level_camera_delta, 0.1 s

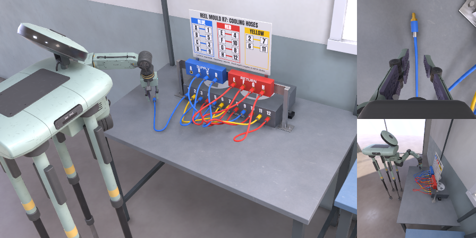R -259 1126 1717, 0 98 20, 100 0 1, 30. Base. Camera 1210, -7 60 80, 99 11 0

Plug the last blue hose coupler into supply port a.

R496504532501496500500 B500500500
